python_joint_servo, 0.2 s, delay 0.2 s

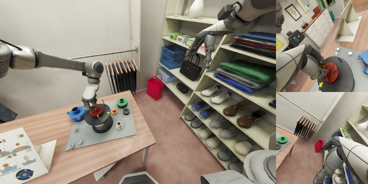R joints 64 84 -17 113 -94 100 -138, 499 -324 528, 0 0 -100, 100 0 0, 104, tips 9 -10 133, 25 112 135, 7 113 135, -11 113 131. L joints 101 48 -119 81 -51 92 16, 544 217 240, 0 0 -100, 94 -35 1, 16, tips 16 -34 134, 26 -67 135, 7 -67 135, -11 -47 60. Torso joints 764. Base. Camera 138 -13 699, 73 -10 -68, -13 -99 0
right.servo_j([1.114, 1.473, -0.296, 1.964, -1.632, 1.745, -2.409])
right.gripper.move(0.104)
right.move_thumb(0.009, -0.010, 0.133)
right.move_index(0.025, 0.112, 0.135)
right.move_middle(0.007, 0.113, 0.135)
right.move_ring(-0.011, 0.113, 0.131)
left.servo_j([1.757, 0.832, -2.072, 1.422, -0.893, 1.603, 0.281])
left.gripper.move(0.016)
left.move_thumb(0.016, -0.034, 0.134)
left.move_index(0.026, -0.067, 0.135)
left.move_middle(0.007, -0.067, 0.135)
left.move_ring(-0.011, -0.047, 0.060)
torso.move(0.764)
base.move(0.000, 0.000, 0.000)

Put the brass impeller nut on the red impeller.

left.servo_j([1.737, 0.820, -2.073, 1.413, -0.901, 1.587, 0.281])
left.gripper.move(0.001)
left.move_thumb(0.015, -0.045, 0.130)
left.move_index(0.025, -0.062, 0.134)
left.move_middle(0.006, -0.061, 0.133)
